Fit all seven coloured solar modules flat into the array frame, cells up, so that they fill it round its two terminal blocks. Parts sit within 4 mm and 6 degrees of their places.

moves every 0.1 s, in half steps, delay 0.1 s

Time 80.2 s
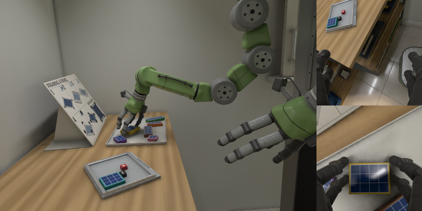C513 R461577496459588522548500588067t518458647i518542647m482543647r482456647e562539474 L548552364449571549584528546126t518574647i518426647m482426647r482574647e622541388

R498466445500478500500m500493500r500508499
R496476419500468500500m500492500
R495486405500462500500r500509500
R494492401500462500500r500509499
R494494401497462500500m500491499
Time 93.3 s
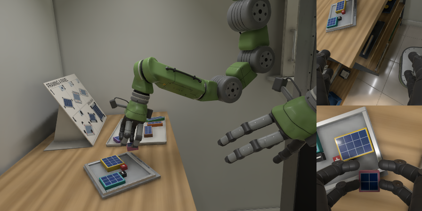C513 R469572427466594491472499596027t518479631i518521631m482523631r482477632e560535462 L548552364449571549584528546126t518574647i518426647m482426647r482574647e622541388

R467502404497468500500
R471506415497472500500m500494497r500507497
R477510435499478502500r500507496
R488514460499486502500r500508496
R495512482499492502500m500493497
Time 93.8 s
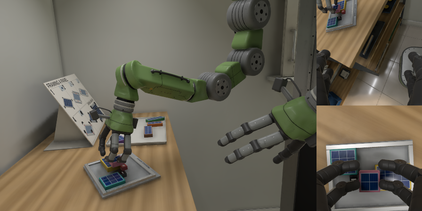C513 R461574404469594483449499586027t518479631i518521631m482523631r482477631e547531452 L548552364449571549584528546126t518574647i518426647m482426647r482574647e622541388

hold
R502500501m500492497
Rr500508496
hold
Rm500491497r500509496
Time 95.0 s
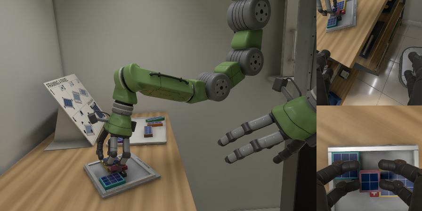C513 R460576403469593481447500585027t518479631i518521631m482523631r482477631e546531451 L548552364449571549584528546126t518574647i518426647m482426647r482574647e622541388

R504510501
R503512500m500488495
R502514501
R502514501
R502508501m500488494r500511495
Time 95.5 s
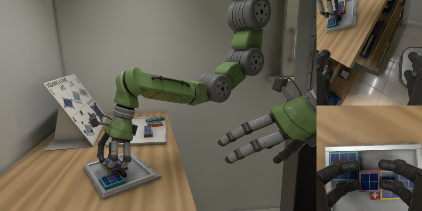C513 R460579403468593482448499585027t518479631i518521631m482523631r482477631e547532451 L548552364449571549584528546126t518574647i518426647m482426647r482574647e622541388

hold
Rm500487494r500512495
hold
Rt500497500i500503500m500490495r500509495
Rt500491500i500509500m500496496r500503496
R500500500t500490500i500510500m500499496r500500496
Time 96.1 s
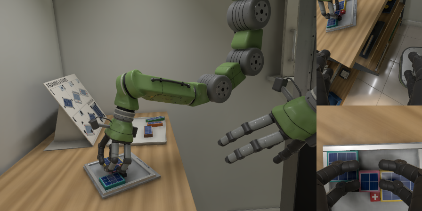C513 R460580403468593482448499585030t518477631i518523631m482523631r482477631e547532452 L548552364449571549584528546126t518574647i518426647m482426647r482574647e622541388

Ri500507500m500501496r500499496
Rm500503498r500498498
Rm500504500r500497500
Rm500506502r500494502
Rm500506503r500494503
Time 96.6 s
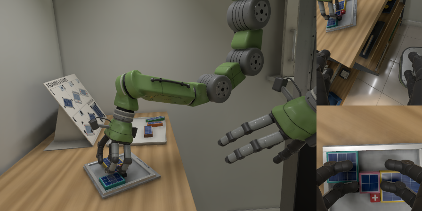C513 R460580403468593482448499585047t518468631i518531631m482526627r482474628e547532451 L548552364449571549584528546126t518574647i518426647m482426647r482574647e622541388

R502498501
hold
hold
R502486501
R500476506500498500500t500502500i500498500m500498501r500502501
R494474532501492498500t500501500i500497499m500498500r500502500
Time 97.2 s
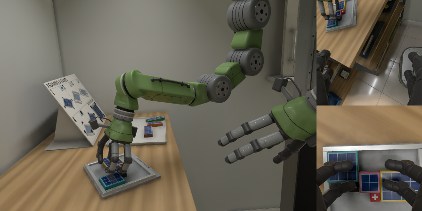C513 R460578403468593482448499585047t518468631i518531631m482531630r482469630e547532452 L548552364449571549584528546126t518574647i518426647m482426647r482574647e622541388

R487480560504484495500t500504499i500492497m500493498r500508498
R477484586505476494500t500500499i500498500m500499500r500502500
R502498501500500500500t500501500i500501501r500499501
Rr500497501
hold
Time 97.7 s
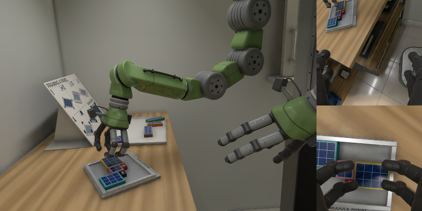C513 R457575413472594480441499581041t518470630i518527630m482527630r482473630e545530455 L548552364449571549584528546126t518574647i518426647m482426647r482574647e622541388

Rm500501500
hold
hold
R498498517501496498500 L497500497499500502500
R493496539503488497500 L493500486496500502500
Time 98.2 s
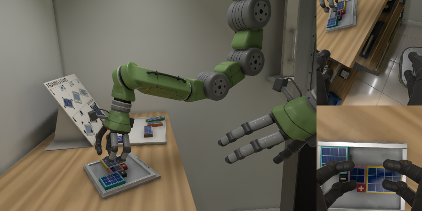C513 R458575409470594481443498582042t518471631i518529631m482529630r482471631e546531454 L548552364449571549584528546126t518574647i518426647m482426647r482574647e622541388

R487496566502478494500 L489500477493500502500
R484496587505470491500 L484502473492500503500
R484498600508466491500 L481502470492500503500
R485498604509466492500 L482500469490498502500
R492498603509466492500 L484498470490498502500
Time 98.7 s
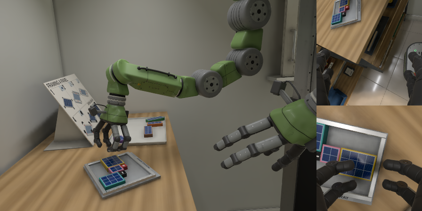C513 R455575431481596480424499565042t518471631i518529631m482529630r482471631e540528462 L543553357448573544584533544126t518574647i518426647m482426647r482574647e618542382

R499498601509466492500 L487498475492500503500
R509500601511466494500 L493498483
R519500599512466495500e492502530
R529500597512466495500e502506528
R539502595512466495500e512508526
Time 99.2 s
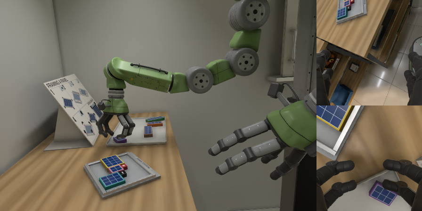C513 R456575456492598484409499540042t518471631i518529631m482529630r482471631e537527469 L540553352447574541583536542126t518574647i518426647m482426647r482574647e616543380

R548502590512468495500e524510524
R558504586512470495500e534516522
R565506581511470496500e542520519
R571508576511470499500e551522515
R571512568511474499500e553524509
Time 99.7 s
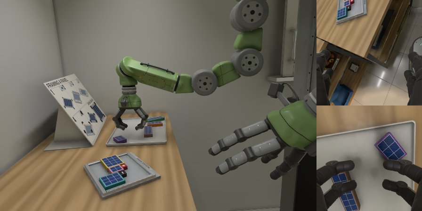C513 R469576480499600493401499511042t518471631i518529631m482529630r482471631e545530476 L541553352447574541583536543126t518574647i518426647m482426647r482574647e616543380

R565516557510480498500e549526505
R548522539507486498500
R528524519504492498500
R513518506
R506508502
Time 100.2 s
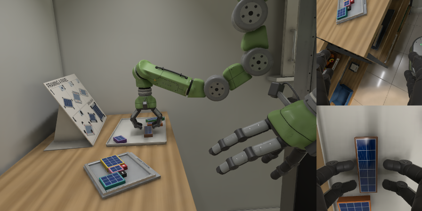C513 R483581493500600499400500494042t518471631i518529631m482529630r482471631e556537477 L541553352447574541583536543126t518574647i518426647m482426647r482574647e616543379

R502500501500500500500
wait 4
L503498500
hold
hold
R503500500 L503500500
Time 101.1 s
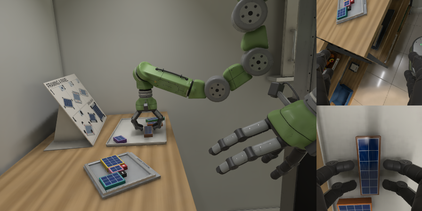C513 R484582494500600500400500493042t518471631i518529631m482529630r482471631e557537477 L541553352447574541583536543126t518574647i518426647m482426647r482574647e616543380

R503504500
R501508498
R500508500
R502506501
hold
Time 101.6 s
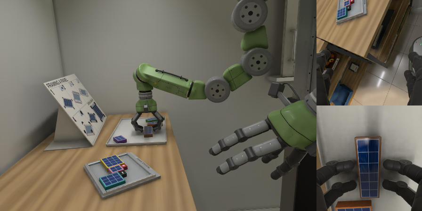C513 R483584494500600500400500493042t518471631i518529631m482529630r482471631e557538477 L541553352447574541583536543126t518574647i518426647m482426647r482574647e616543380

R503500500
Rt500504500i500497500m500497500r500503500
Rt500506500i500495500m500495500r500505500
Ri500495500r500505500
Rt500503500i500495500m500495500r500505500
Rt500500499i500496499m500496499r500504499
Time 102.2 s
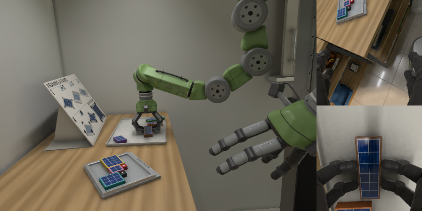C513 R484584494500600500400500493034t518476631i518525631m482525630r482475631e557538477 L541553352447574541583536543126t518574647i518426647m482426647r482574647e616543380

Rt500501498i500494497m500495498r500505498
hold
Ri500496498
Ri500497499m500498499
Rm500497499
Rt500502500i500496499m500496499r500505498
hold
R503492500t500502499i500495498m500495498r500506497
R500482497t500503499i500494498m500494498r500507497
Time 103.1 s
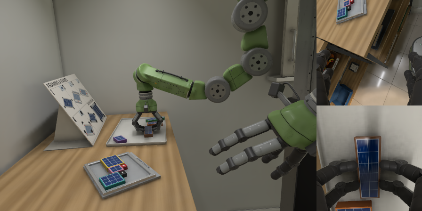C513 R484584494500600500400500493031t518476630i518523630m482523630r482476630e557538477 L541553352447574541583536543126t518574647i518426647m482426647r482574647e616543380

R489468491502498501500i500493497m500493497
R477464480t500504498i500492497m500492497r500509496
R453466459500494500500t500505498r500510496
R434474439500490500500i500491496m500491496
R423480427500488500500t500506498i500490496m500490496r500511495
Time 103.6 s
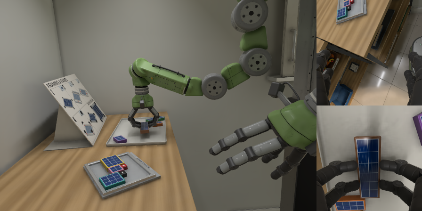C513 R478577489500600500400500491031t518476630i518523630m482523630r482476630e552534477 L541553352447574541583536543126t518574647i518426647m482426647r482574647e616543380

R421486423499488502500
R424488420499488502500
R430488417499486502500
R435490411500484503500t500505498
R440492407500484503500
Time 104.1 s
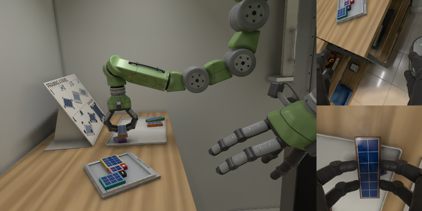C513 R457574468501600500402501480031t518476630i518523630m482523630r482476630e533525470 L541553352447574541583536543126t518574647i518426647m482426647r482574647e616543380

R451492401500482503500
R464494396499480502500i500491496m500491496r500510496
R483498392499480502500
R499500390500480503500
R513502389500480503500
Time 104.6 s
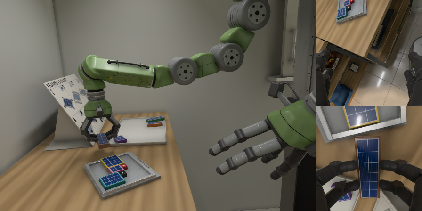C513 R445573441501600501407501463031t518476630i518523630m482523630r482476630e520516457 L541553352447574541583536543126t518574647i518426647m482426647r482574647e616543380

R520504392499482502500
R524508404497486500500
R522512421499488502500
R515514447499492502500
R508516470
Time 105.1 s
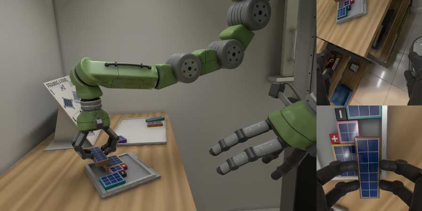C513 R450575413500600501414500449031t518476630i518523630m482523630r482476630e521513444 L541553352447574541583536543126t518574647i518426647m482426647r482574647e616543380

R503510487499498502500
hold
hold
R503496503
hold
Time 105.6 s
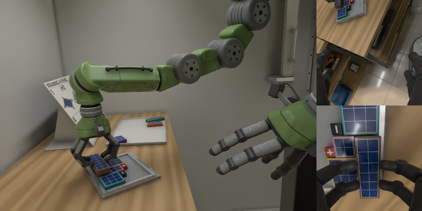C513 R450577409499600501415500448031t518476630i518523630m482523630r482476630e521513442 L541553352447574541583536543126t518574647i518426647m482426647r482574647e616543380

hold
R500504503498500499500
R499508502
R500512503500500497500
R502512501
